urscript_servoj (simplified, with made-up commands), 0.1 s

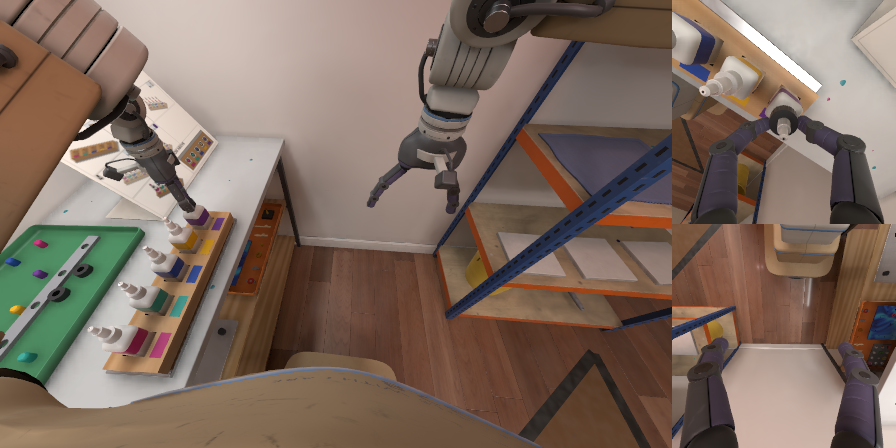R joints 121 5 -102 84 -84 31 78, 397 -100 1067, 0 0 -100, 0 100 0, 126, tips 0 -74 146, 0 74 147. L joints 113 -8 116 82 70 24 59, 438 417 971, 0 0 -100, 74 67 0, 26, tips 0 21 145, 0 -21 145. Torso joints 514. Base. Camera 96 9 1376, 61 7 -79, 11 -99 0
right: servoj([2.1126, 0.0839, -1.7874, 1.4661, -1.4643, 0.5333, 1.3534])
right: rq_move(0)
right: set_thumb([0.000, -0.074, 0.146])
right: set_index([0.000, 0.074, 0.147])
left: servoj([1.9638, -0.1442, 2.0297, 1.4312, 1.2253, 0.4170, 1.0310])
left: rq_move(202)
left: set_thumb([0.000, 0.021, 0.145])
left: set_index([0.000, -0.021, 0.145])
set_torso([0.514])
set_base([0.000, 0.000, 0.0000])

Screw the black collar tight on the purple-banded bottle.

left: servoj([1.9454, -0.1501, 1.9965, 1.4304, 1.2554, 0.3892, 0.5315])
left: rq_move(233)
left: set_thumb([0.000, -0.005, 0.133])
left: set_index([0.000, 0.017, 0.125])
set_base([0.000, 0.000, -0.0001])
